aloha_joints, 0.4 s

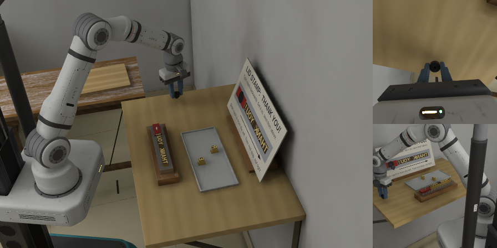R joints -51 32 95 0 53 -76, 412 438 40, 0 0 -100, -79 -61 0, 26. Torso joints 413. Camera 725 -1154 1242, -13 75 -64, 99 13 -5
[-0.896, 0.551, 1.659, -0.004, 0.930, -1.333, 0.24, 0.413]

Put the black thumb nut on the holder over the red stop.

[-0.805, 0.327, 1.854, -0.002, 0.959, -1.468, 0.00, 0.413]
